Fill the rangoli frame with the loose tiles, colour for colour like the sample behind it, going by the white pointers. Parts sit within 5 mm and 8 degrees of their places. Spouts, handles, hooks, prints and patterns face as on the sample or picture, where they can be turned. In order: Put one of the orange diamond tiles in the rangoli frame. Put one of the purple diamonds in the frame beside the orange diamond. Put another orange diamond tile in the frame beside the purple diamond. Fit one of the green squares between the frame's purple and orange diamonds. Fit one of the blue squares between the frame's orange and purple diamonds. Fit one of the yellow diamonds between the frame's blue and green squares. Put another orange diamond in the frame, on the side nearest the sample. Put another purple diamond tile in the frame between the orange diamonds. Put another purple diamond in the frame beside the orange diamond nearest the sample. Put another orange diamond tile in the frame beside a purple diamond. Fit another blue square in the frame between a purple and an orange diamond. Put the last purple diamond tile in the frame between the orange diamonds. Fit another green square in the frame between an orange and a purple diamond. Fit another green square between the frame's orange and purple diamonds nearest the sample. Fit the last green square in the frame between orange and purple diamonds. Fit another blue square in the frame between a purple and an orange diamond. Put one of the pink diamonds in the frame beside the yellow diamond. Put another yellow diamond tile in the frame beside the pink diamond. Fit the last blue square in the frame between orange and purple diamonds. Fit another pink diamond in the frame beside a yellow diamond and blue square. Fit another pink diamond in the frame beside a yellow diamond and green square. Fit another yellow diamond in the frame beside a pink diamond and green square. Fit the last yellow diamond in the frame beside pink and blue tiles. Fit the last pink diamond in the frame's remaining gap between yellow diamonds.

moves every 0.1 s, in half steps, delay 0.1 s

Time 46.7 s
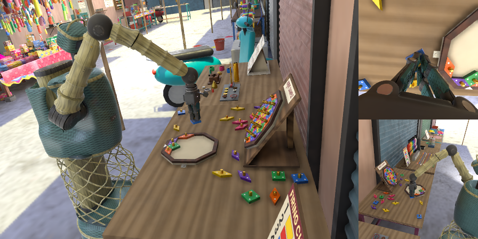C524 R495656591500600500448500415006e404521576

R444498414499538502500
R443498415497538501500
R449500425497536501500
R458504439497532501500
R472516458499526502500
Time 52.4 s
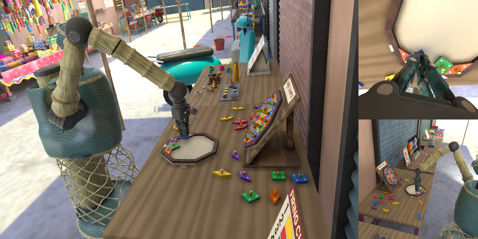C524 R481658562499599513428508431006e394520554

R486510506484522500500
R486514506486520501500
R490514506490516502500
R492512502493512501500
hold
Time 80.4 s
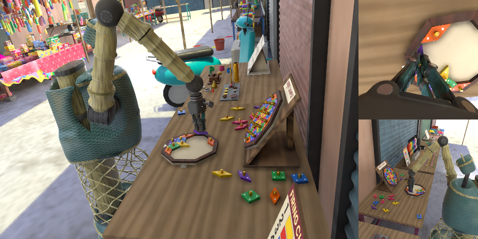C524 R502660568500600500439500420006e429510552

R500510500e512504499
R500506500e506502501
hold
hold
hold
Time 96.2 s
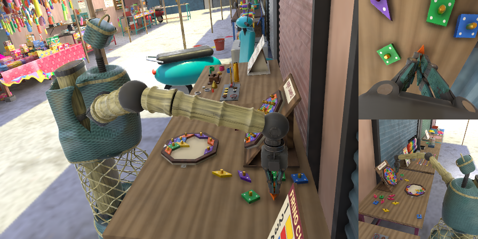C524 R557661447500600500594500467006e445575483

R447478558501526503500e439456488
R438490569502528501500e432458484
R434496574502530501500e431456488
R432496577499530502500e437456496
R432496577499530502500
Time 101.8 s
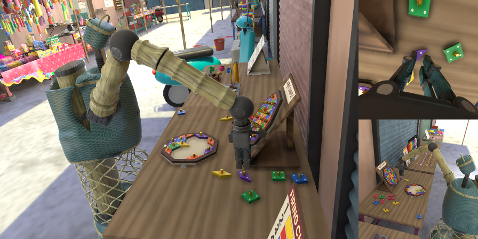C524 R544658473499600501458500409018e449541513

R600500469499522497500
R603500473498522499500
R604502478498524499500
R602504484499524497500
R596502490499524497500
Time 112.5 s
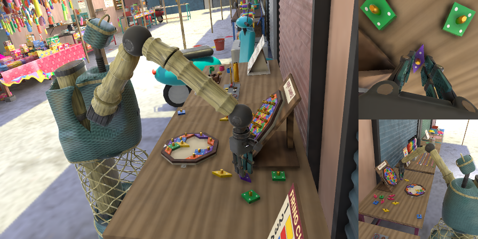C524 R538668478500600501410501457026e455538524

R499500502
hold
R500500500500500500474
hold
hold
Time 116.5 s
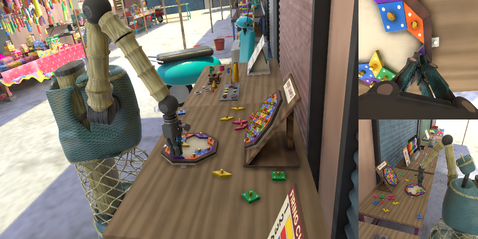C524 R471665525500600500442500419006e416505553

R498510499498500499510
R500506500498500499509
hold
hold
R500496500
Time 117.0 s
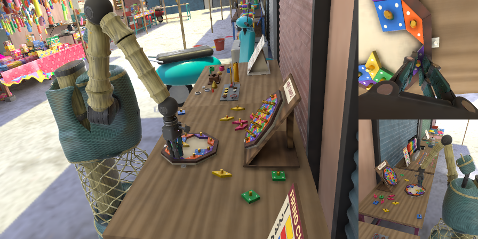C524 R471666525501600500442500419015e417505552

R500478500
R501462498500500500511
R511458488500498500500
R526466473500496500500
R541482454501496503500
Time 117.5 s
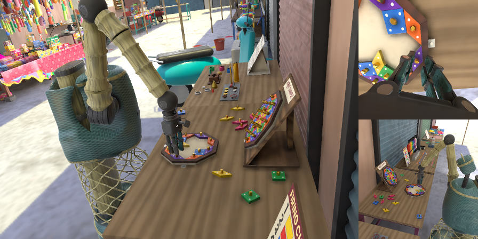C524 R474658522501600500443500418026e412503553

R552494440502494501500
R562502431500494500500
R565502424498494499500
R568500423498494499500
R568500423498494499500
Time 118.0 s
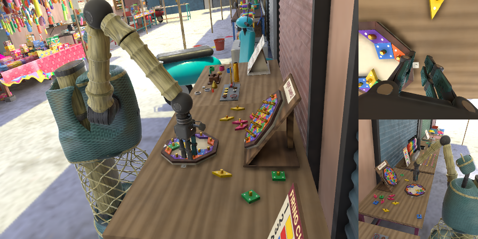C524 R490658503500600500447500415026e421510540

R567500425500494500500
R567500425500494500500
R568500423499492497500e532540444
R568500423499492497500e531542446
R565500424498494499500e535546451
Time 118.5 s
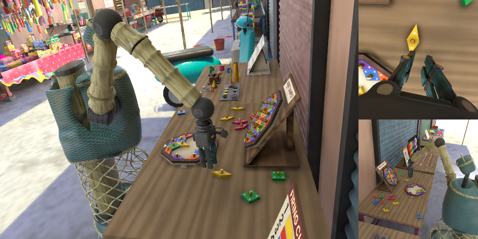C524 R509658481500600501453500412026e431521525

R567500425498494499500
R569500426499494497500
R567500425499494497500
R564500426498494499500
R562500431498494499500
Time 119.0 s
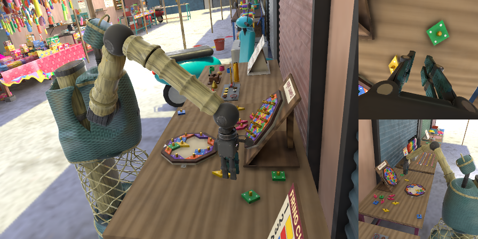C524 R527658460500600500458500409026e442536513

R553498442498494499500
R541502454498494499500
R529514470
R516524483499498497500
R506522494
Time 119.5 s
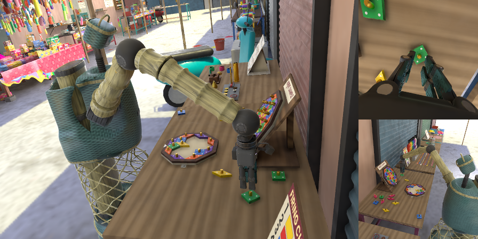C524 R537661448500600500462500407026e450548507

R503510499
R501502503
hold
R499500502500498500500
hold
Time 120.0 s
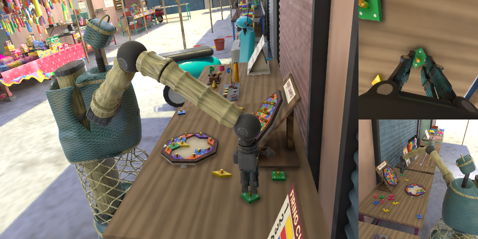C524 R538663448500600500463500407026e450548506

hold
R497514501500498500500
R496528503500496500500
R497528501
R499516502
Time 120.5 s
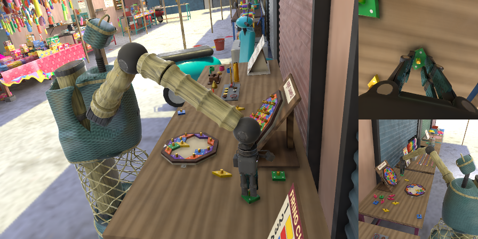C524 R537667448500600500465500406026e451550505

R499504502
hold
R499498502500500500474
hold
hold
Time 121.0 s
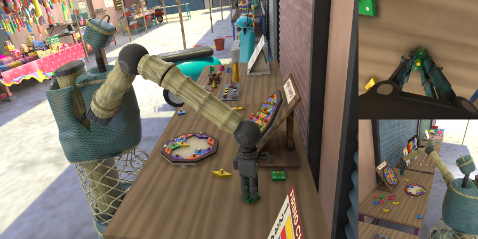C524 R537668448500600500465500406007e451551505

hold
R502496501
R502480501
R498460504
R488448518
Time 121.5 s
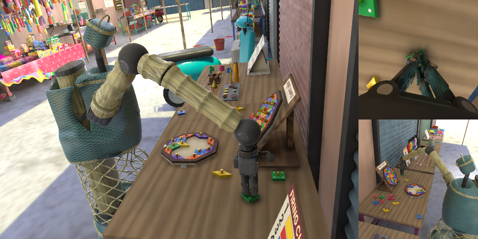C524 R538664448500600500465500406006e450549506

R477450535499498502500
R462462555499496502500
R451478571
R443490581500496500500
R441494586
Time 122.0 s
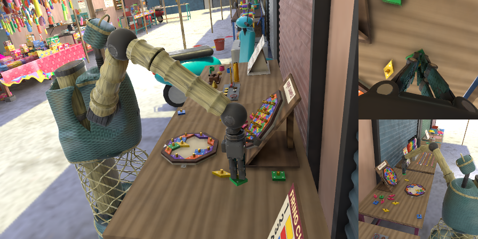C524 R527656464501600499467499405006e440534515

R439498590502496501500e454448535
R439498590e456452536
R440498588501496503500e461454540
R439498590501496503500
R439498590502496501500
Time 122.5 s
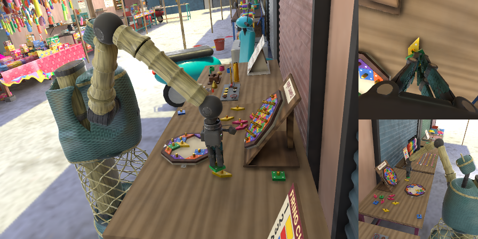C524 R510656488500600499471499404006e428520526

R439498590502496501500
R440498588
R440500588502496501500
R440500588
R441498586500496500500
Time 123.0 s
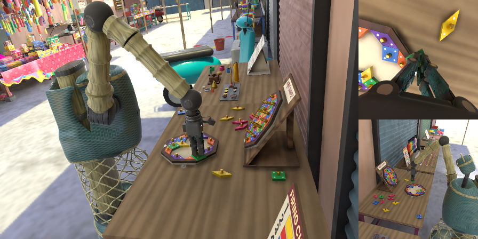C524 R493656512501600500474500403006e418510540

R447500578499496502500
R456504565501496503500
R470516543
R482524525
R493524512
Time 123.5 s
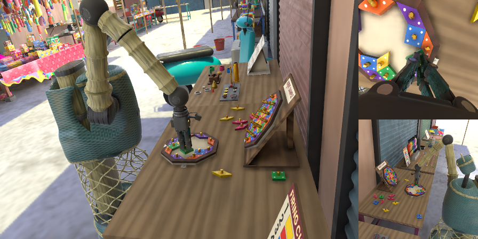C524 R482659527500600500477500403006e415506548

R500516504
R500510500
R500506500
hold
hold
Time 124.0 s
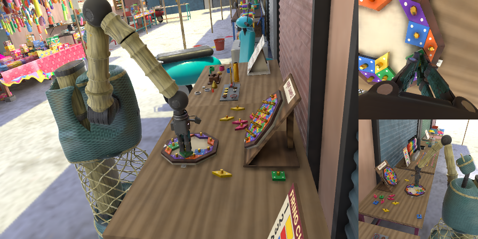C524 R482662528500600500477500403006e417507548

hold
R499506502500498500500
R497512501
R497514496
R498512495
R500510496
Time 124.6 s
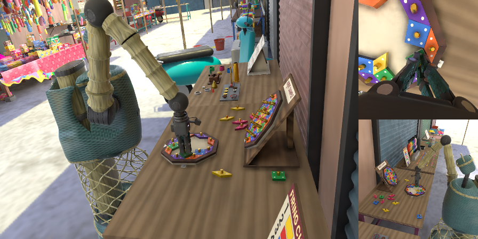C524 R482665527500600500477500403006e419508546

R499508497498500499510
R498504499498500499509
hold
hold
R502496501
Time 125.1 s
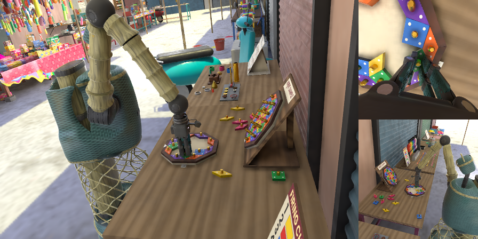C524 R482666527500600500477500403015e420508546

R502478501
R501462498500500500503
R508458484500504500500
R521468466500510500500
R537484443502516501500e506512472
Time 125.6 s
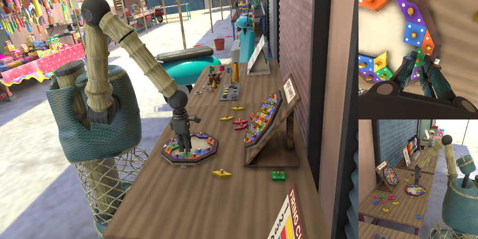C524 R483659524500600499475499403018e415506547

R547496428500520500500e527522462
R557500419500522500500e542526463
R566500418500522500500
R573500419498520499500
R578502421498520499500
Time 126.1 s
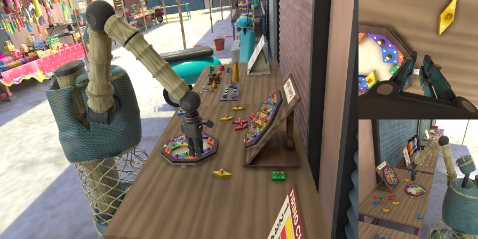C524 R498657504499600501457500410018e426514537

R584500427498520499500
R588500433498520499500
R593500441499522497500
R595500449499522497500
R599500455498520499500
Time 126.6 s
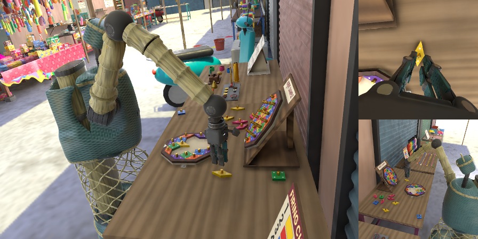C524 R522657484500600501440500420018e444526531

R603502460498520499500
R605502468499520497500
R607502473499520497500
R605500481498522499500
R600500487498522499500
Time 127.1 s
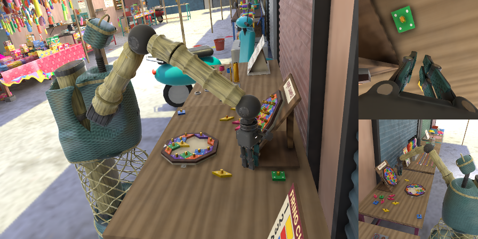C524 R550657474499600500425500433018e465543531

R587500494499520497500
R570502496499518497500
R547514500499514497500
R527524501498508499500
R511520501500504500500
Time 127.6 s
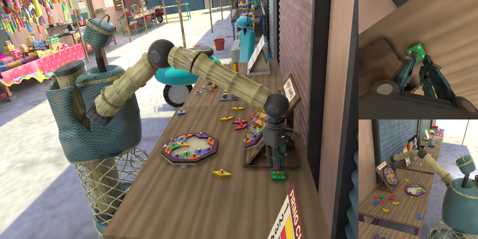C524 R569660472500600500415500447018e477557532

R504510502501502498500
hold
hold
hold
hold
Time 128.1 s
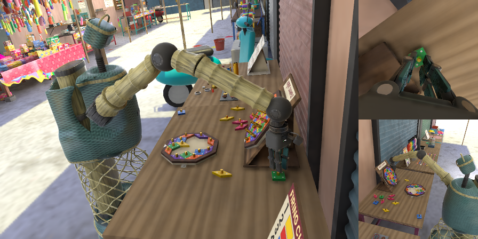C524 R570662472500600500415500448018e477558531

R497516501
R497530501
R497530501
R500516500
R499504502
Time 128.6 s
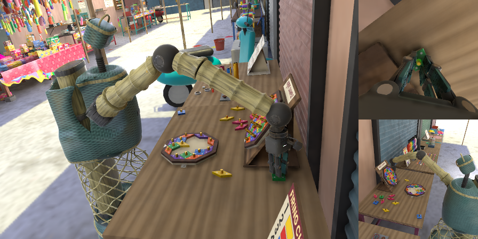C524 R570668472500600500415500448018e479560531

hold
hold
R500498500500500500482
hold
hold
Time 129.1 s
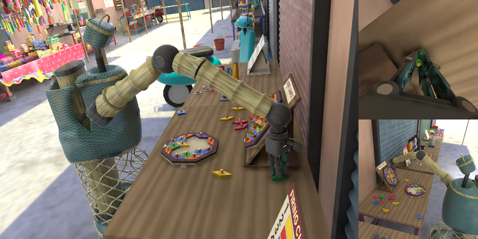C524 R570668472500600500415500448007e479560531

hold
hold
hold
R499478502
R497460501
R481448501498496499500
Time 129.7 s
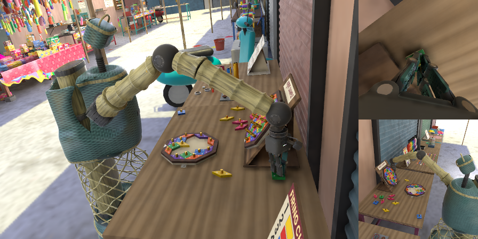C524 R570664472500600500415500448006e477558531

R462450500499490502500
R437462498499484502500
R419478500500482500500
R404490506500482500500
R399494512501482503500e427436488
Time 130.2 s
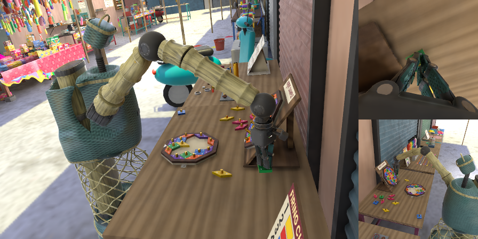C524 R552656472501600499423500436006e463542530

R398496518501482503500e426440490
R399498523501482503500
R403498534499482502500
R406496545499482502500
R413496558501482503500
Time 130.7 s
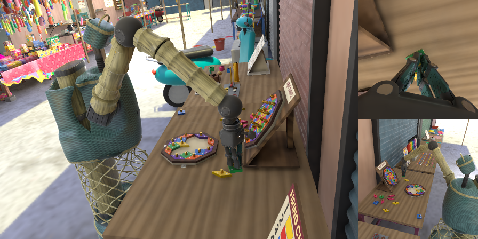C524 R525656480501600499435500424006e444526531

R420498569502480501500
R434498578502480501500
R445498586501482503500
R458498596499482502500
R469498601499482502500
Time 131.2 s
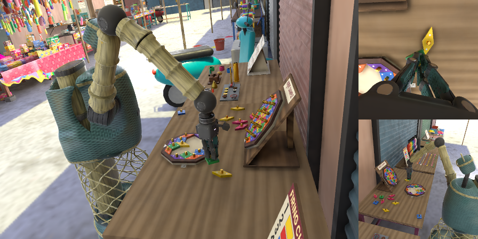C524 R507656502500600499450500413006e431515540

R480498602502482501500
R488500604502480501500
R497500603502480501500
R502500603502482501500e497490532
R508502592502482501500e502494526
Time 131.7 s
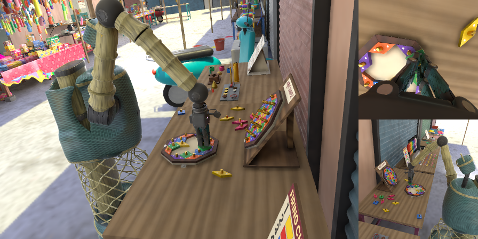C524 R504656530500600499467499406006e428509553

R508506574502484501500
R509516552503488499500
R505526532503492499500
R502524513
R501516503500498500500
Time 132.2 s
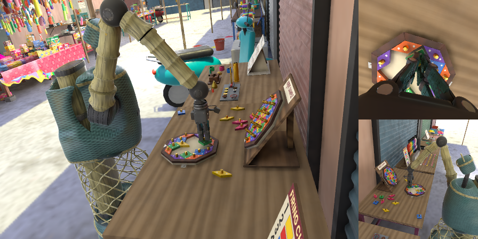C524 R506661543500600500476500403006e432510556

R500508500
R500506500
hold
hold
hold
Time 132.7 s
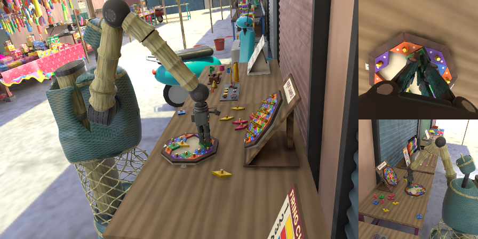C524 R506662543500600500477500403006e434511556

R500504500
R501510498500498500500
R504512497
R506512497
R504510497
R503508499500500500510
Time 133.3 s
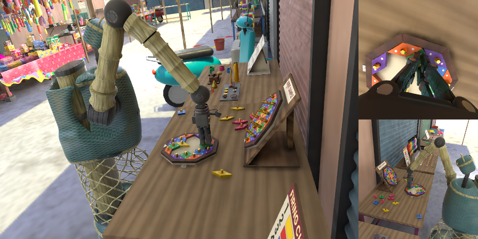C524 R507665542500600500478500403006e436512555

R500504500500500500509
hold
R499500502
R499496502
R499480502
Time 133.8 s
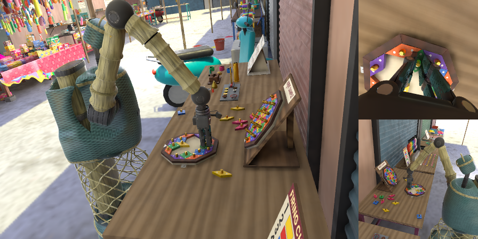C524 R507666542500600500478500403015e437513555

R503462504500502500511
R513460514500506500500
R531470528500508500500
R551486545500512500500
R565498557500516500500
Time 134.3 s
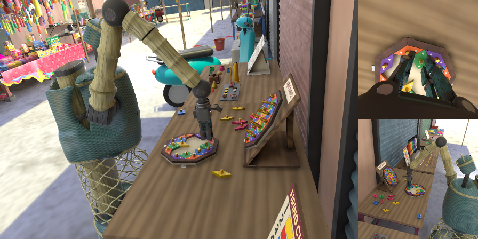C524 R512658546500600500473500404026e436511561

R574500564500518500500
R582502568500518500500
R584502567501518498500
R588502565501518498500
R587500562501516498500
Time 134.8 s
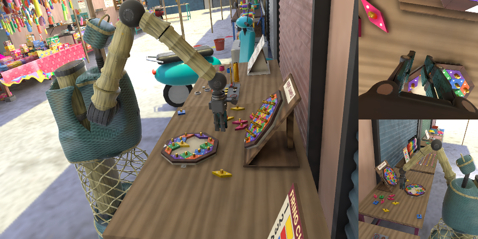C524 R533658563500600500457499410026e451517577

R591500560501516498500
R592500558501518498500
R592502553500518500500
R593502551500516500500
R596502549501518498500
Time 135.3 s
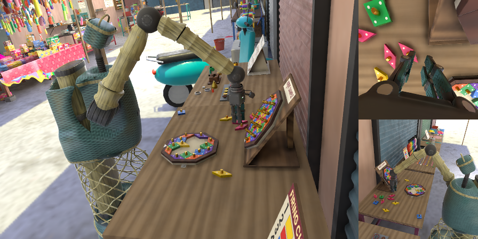C524 R558658579499600499443499418026e466529591

R595500543501518498500
R589500541501516498500
R576502531501516498500
R562502524499516497500
R542510515499512497500
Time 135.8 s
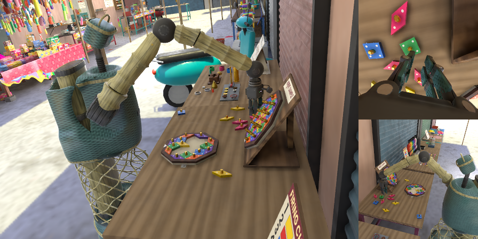C524 R582658590499600500430499429026e479544598

R524520510501508498500
R510518503
R503510499
R498504499
hold
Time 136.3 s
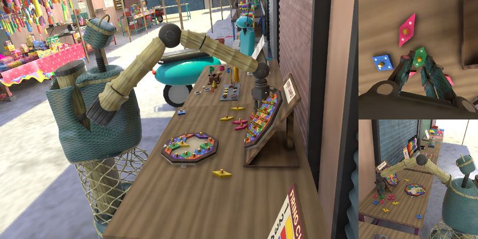C524 R587661592500600500427500432026e482548599

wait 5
R500500500
hold
hold
R499516497
R497530496
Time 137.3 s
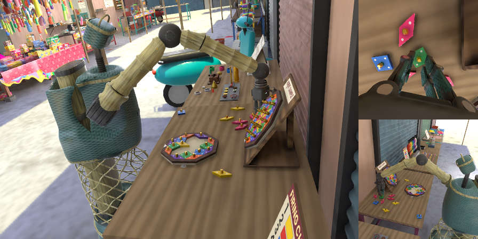C524 R587663591500600500427500432026e483548599

R497530496
R498516499
R499506502
hold
R500500500
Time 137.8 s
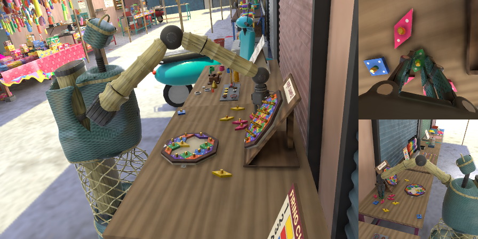C524 R587667591500600500427500432026e484550599

R500498500500498500474
hold
R500500500
hold
R500496500
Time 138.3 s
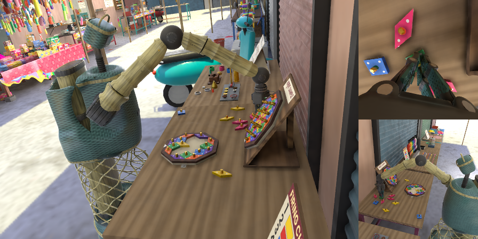C524 R587667591500600500427500431006e484550599

R500480500
R496462500
R480450496500496500500
R460452490500492500500
R439466483500488500500
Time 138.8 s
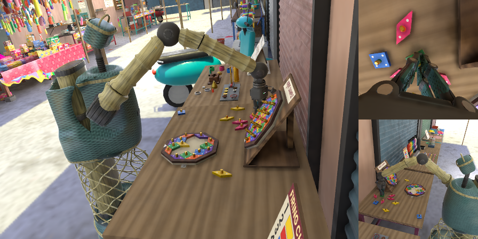C524 R582658590500600500429500429006e478542598

R419484477499484502500
R405494474499482502500
R397498472500482500500
R394498473500484500500
R395498471499484502500
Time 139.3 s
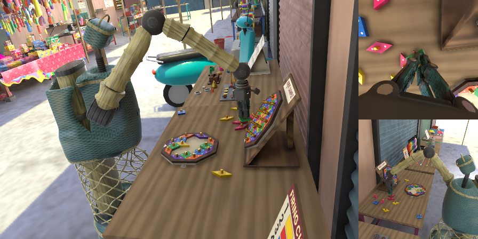C524 R556656583501600500441501419006e462526592

R395498471499482502500
R395498471501482503500
R393496471501482503500
R395498471499484502500
R394498473499484502500
